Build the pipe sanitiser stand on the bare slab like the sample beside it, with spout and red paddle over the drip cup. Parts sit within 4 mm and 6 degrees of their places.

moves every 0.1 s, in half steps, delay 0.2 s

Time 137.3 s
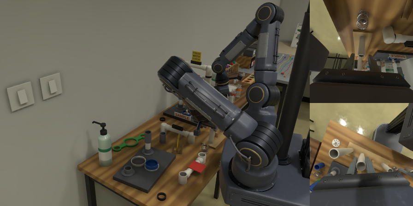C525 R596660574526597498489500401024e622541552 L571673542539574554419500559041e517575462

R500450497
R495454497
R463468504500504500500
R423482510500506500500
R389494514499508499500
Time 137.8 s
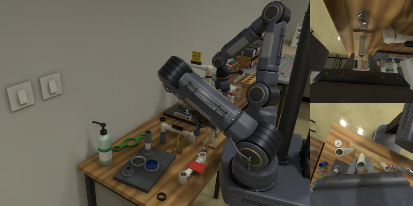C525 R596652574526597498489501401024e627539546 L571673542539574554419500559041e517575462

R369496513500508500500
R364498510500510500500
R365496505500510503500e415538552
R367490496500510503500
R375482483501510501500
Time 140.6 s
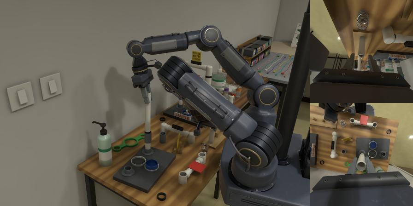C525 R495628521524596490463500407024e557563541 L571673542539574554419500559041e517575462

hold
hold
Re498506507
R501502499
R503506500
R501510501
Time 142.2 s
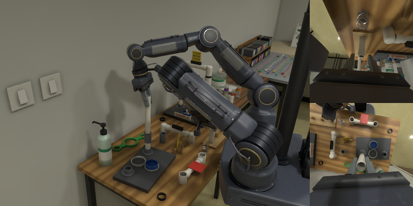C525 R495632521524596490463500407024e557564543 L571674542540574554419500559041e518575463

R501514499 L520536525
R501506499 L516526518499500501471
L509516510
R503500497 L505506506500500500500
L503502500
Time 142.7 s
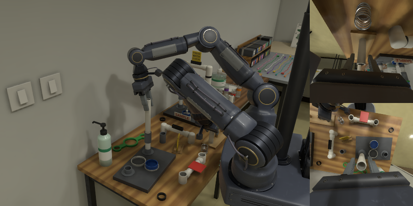C525 R495636521523597490464499407039e557565543 L575682548539575554419500559041e522580473

hold
hold
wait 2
R496480501 L501482499
R491460502500500500489 L501464499
R487442504 L501444499
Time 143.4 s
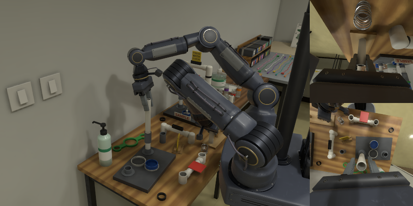C525 R495636521523597490463499407039e557565544 L576683549540574554419500559024e522581474

R491438505 L497438494500498500500
R509448519 L471440483500488500500
R534464534 L441448467500474500500
R566476556 L415460450500462500500
R592480570 L400470442500456500500
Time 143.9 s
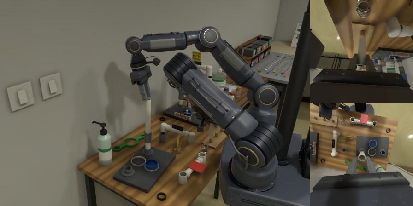C525 R493624523523597490464499407028e557563542 L573670547538575555417500556024e522572467

R607488581501500501500 L389476439500450500500
R609498580 L390482440500450500500
R612510580 L388484442500446500500
R609518577 L390488443500446500500
R609528574501500501500 L391490445499444501500
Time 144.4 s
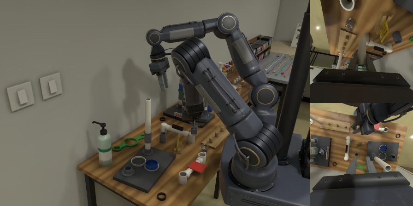C525 R513620539523597491463499407028e580551553 L550663535517574565403500525024e528556449

R609536571 L390492443499444501500
R611544570 L390492440500442503500
R605548567 L389496436501444501500
R605552567 L386496433500448500500
R605554567 L386500427500452500500
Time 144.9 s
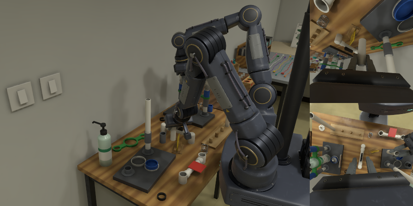C525 R544628560521597491464499407028e604544556 L519660519481575564404501472024e537548444

R603554566503500500500 L391500423499456501500
R604554568 L392504422499458501500
R605552572 L393512419499460501500
R604548574501500501500 L399524421500464500500
R601546576 L419536433500472500500e461530508
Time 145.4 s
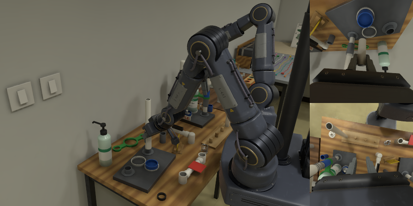C525 R570643578521597491463500407028e617542555 L490660500457574551424500435024e537547441

R605548578 L438548448500480500500e458536516
R598550576 L469546474500490503500e464534519
R599558575 L488540487e469530517
R594570566 L500520497500498500500
R586582557501498501500 L501506499
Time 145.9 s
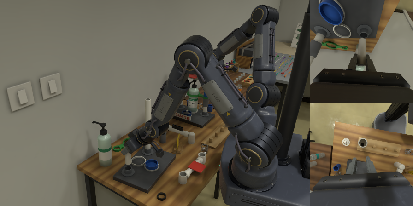C525 R597656597520598491463500407028e619544558 L471670486447575540440500420024e527555442

R573596542e495550572
R555600526503500500500 L501500499
R533582510
R518558502
R507526499
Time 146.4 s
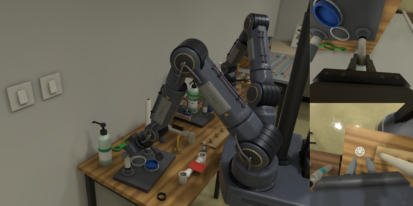C525 R617678610520598492464499407028e617554574 L471673486446575539441500419024e525557444

R504508496
hold
R500498497
hold
hold
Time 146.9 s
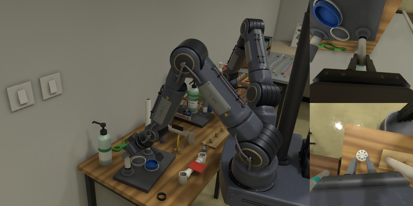C525 R619686611520598493464500407028e616559579 L471673486446575539441500419024e525557444

hold
R499498499
hold
hold
R500498497
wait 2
L501502499
L503506497
L502510496
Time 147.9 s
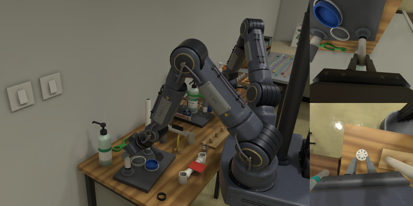C525 R619686611520598492464500407028e615559579 L471673486446575539441500419024e525557444

L500512497
L500512497
L501508499
hold
hold
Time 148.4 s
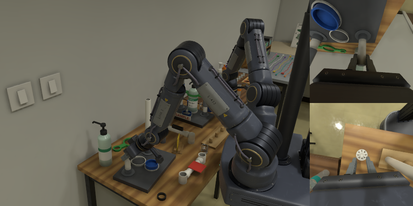C525 R619686611520598492464500407028e616559579 L471676486446575539441500419024e524558445

hold
R506514495501500501500 L501506499
R510532493 L501514499
R512544492 L501520499
R509540495500500500472 L500518500501500501515
R507526496 L501514499
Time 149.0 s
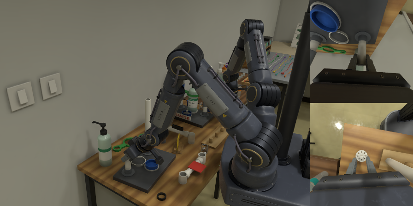C525 R620689610520598493464500407028e615561581 L471678486446575539441500419024e522560446

R504512499 L500508500
R503504497
R500500497 L500500497
hold
hold
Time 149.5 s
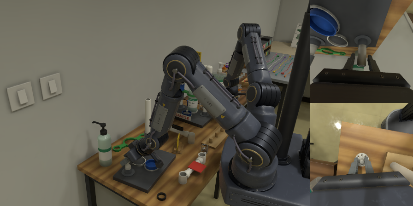C525 R621695610520598493464500407019e614565585 L471681486446574540441500419039e520563447

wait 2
R500478497 L510486491
R500452497 L522470483501500499510
R495414497 L540446470
R486390494499498501500 L554432462497502497500
R470384487499494501500 L573438456489506488500
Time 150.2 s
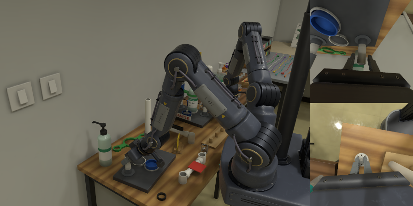C525 R621691610520598493464500407012e615562582 L473679484446574540441500419039e522560445

R452398479500492500500 L587456457479512473500
R425430468500490500500 L599474457468518461500
R405462454500486500500 L607484458463522455500
R397498439500484500500 L611490456459522454500
R392518425500482500500 L613490455454522455500
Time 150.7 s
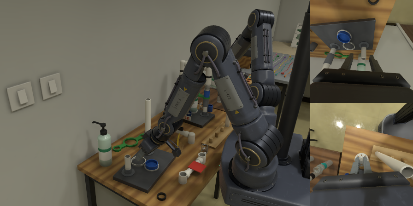C525 R611666606519598494469500405012e619547565 L492666474462586533435500424049e540544432

R400528415499482501500 L610484455459518464500
R405528403499482501500 L606478456466514471500
R418522394499484501500 L581478465480508483500
R421516385500484500500 L555482475490504492500
R428510384500484500500 L526490487
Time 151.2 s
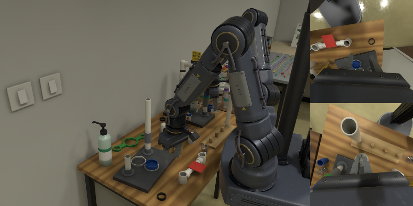C525 R585670587521598497484500401012e610548565 L520662464497600504423500436049e552539430

R431506382499486501500 L509496495
R433504380499486501500e440510487
R432502379499486501500
R431502382499488501500
R426502381499490501500
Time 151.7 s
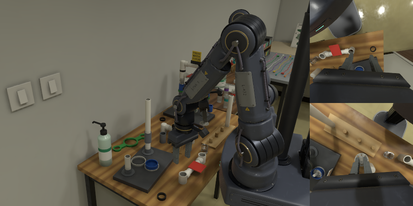C525 R567673560521598499496500400012e595549562 L527660460500600500422500437049e556537426

R421502385500490500500
R415504391500490500500
R409506396499490501500
R405508406499492501500
R399510411499494501500
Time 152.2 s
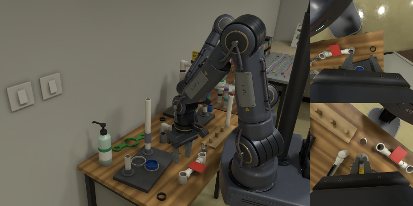C525 R545674528521598502508500400012e573554552 L527660460500600500422500437049e556537426

R394514418500494500500
R391518423e425564449
R388520429500496503500e429572448
R396524441
R412524453500496503500
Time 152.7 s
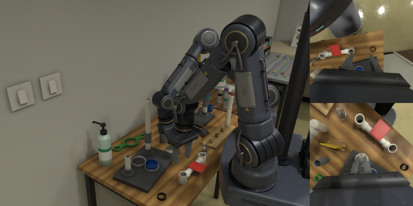C525 R519677505521598503514500401012e553567538 L527660460500600500422500437049e556537426

R445526472
R474524489
R493514501
hold
R501498501
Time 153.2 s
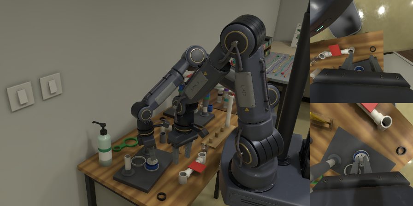C525 R500684494520598503516500401012e542582528 L526660460500600500422500437049e556537426

hold
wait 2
R504500502 L504498502
hold
hold
R501498501
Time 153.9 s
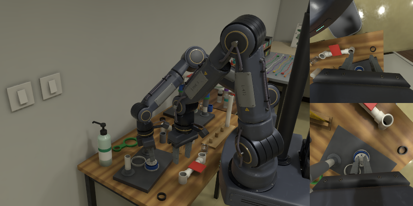C525 R500684495520598503516500401012e542582528 L527660460500600500422500437049e556537426

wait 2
R503500500
R503502500501500499500
R503504500
R501508501
R501510501
R501510501
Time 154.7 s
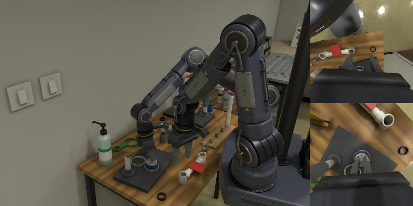C525 R500685495521598504516500401012e541582528 L527660460500600500422500437049e556537426

R503508500
hold
R503500500
hold
hold
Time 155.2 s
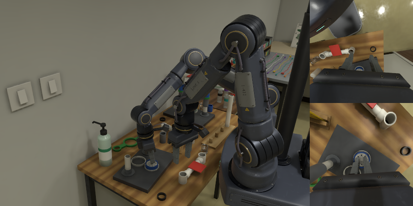C525 R500688495521598504516501401012e541584528 L527660460500600500422500437049e556537426

R500504500499500499500
R500508500499500499514
R501510499
R501506499
hold
R501500501
hold
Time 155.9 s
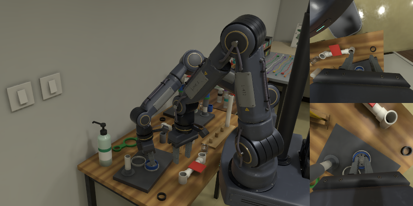C525 R500689495522598503516500401022e540585527 L527660460500600500422500437049e556537426

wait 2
R503496500
R500482500
R499468499500500500515
R511460503500502500500
R532458512
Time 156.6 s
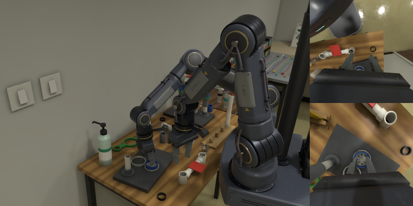C525 R499687495521598503516500401026e540585528 L527660460500600500422500437049e556537426

R564452529500506500500
R591448547500508497500 L501500504
R601452571500510497500 L499504520
R593464589500510497500 L496508541500502500500
R575480607500510497500e564458574 L492514577503504500500
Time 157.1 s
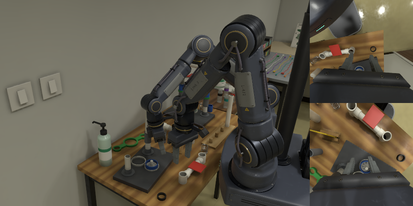C525 R510677500522598503512500401041e548572534 L527660461500600500422500437049e556537426

R560492624500510497500e558474577 L487520608505506503500
R540506631500510497500e547490571 L483524625507508505500
R527512635500510497500e539502564 L483526634508510506500
R518516631500508497500e531510558 L481526632510512508500
R517516635501508499500e529514557 L481526635512514508500
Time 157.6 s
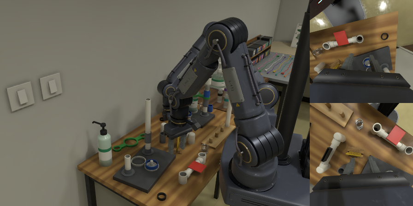C525 R529673531524597500502499400041e565561552 L523665485499600503419500441049e551541444

R520514633501508499500 L481524635512514508500
R525508630501508499500 L480526633512514508500
R541498627501508499500 L481528635514514506500
R559486616501508499500 L480528631514514506500
R578470596 L480530625514512506500
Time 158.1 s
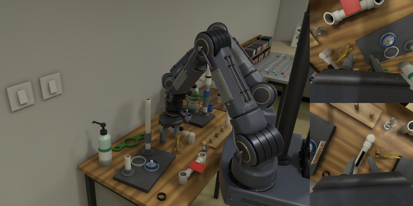C525 R534677566525597498495499400041e573564566 L518672520493599512413500451049e546552466

R596458577500504500500 L484532617514510506500
R610446557500504500500 L487530587511508506500
R614440537 L492524551507506505500
R618434521501502499500 L495512521
R620432514
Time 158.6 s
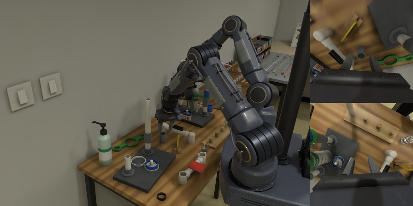C525 R554669586525597497490499400041e592556571 L515680547491597522409501459049e543568482

R620434508500502497500
R620434502
R618438496
R605446492
R580464493
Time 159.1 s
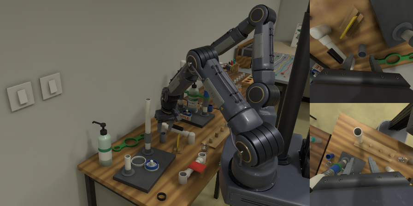C525 R588651590526597497489500401041e617543558 L514682550490597523408500460049e542571484

R553480493
R524492497
R509496498
hold
hold
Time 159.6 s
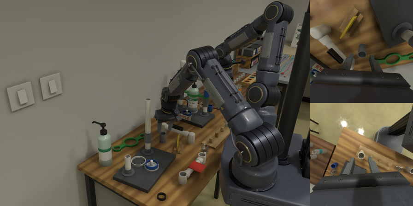C525 R603645589526596497489500401041e628539545 L514682550490597523408500460049e542571484

hold
L500498497
R499498496 L499498496
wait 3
L500508500
L499522501
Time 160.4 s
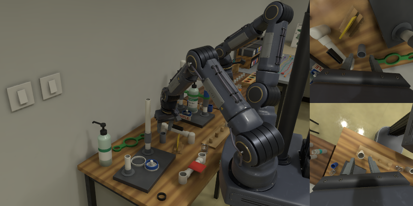C525 R602644589526596497489500401041e628539545 L514682549490597523408500460049e542570484

L497540505501500501500
L495550510
L495544510
L497532505501500499471
L499516501
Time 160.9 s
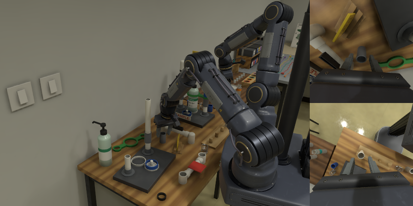C525 R602644589526596497489500401041e628539545 L513690551489597524408500460049e541576487

L500510500
hold
hold
hold
hold
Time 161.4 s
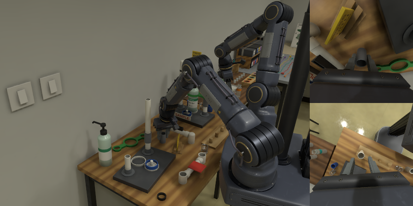C525 R602644589526596497489500401041e628539545 L512694552490597524408500460032e539580489

hold
L502486496
L502470490500498500500
L505452466501490501500
L508442437499482501500
L508432407499474501500
L503430390500468500500
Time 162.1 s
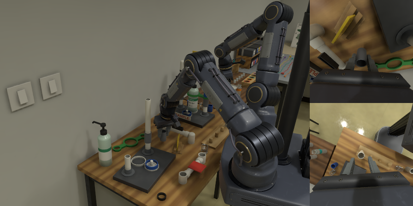C525 R602644589526596497489500401041e628539545 L513688548489596524410500456032e541575486

L491432379500464500500
L474438378499462499500
L451446383499460499500
L428456390500460500500
L408468400499464501500
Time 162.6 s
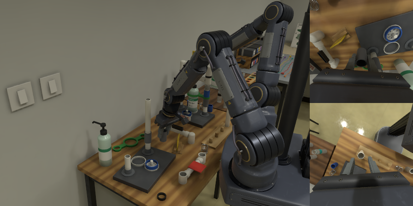C525 R602644589526596497489500401041e628539546 L510671520482596520427500432032e548554471

L397476409499466501500
L391480412499468501500
L397484412500470500500
L411490419500472500500
L430496431500478500500
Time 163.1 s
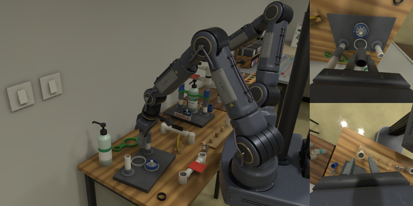C525 R602644589526596497489500401041e628539546 L485664496477597512451500413032e542550457

L458508457499486501500
L484516479
R501500499 L497514494
hold
hold
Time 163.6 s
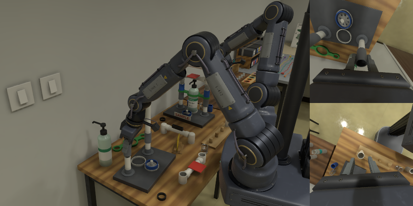C525 R602644589526596497489500401041e628539545 L473666484476597509464499407032e535552453

hold
hold
L501500499
hold
L501500499
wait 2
L501500499
L504502499503498500500
L504506499
L503508497
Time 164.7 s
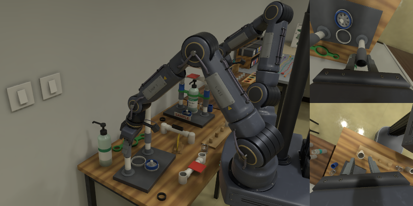C525 R602645589526596497489500401041e628539546 L473666484475597509464499407032e534553453

L500510497
L500510497
L501508499
hold
hold
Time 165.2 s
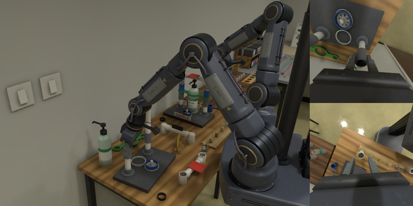C525 R602645589526596497489500401041e628539546 L473669484475596510464500407032e533554453

L500498497
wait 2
R506512497501500501500 L501506499
R510528499 L500514497500502500500
R516548497 L500520497
R519558497 L501518499501502499515
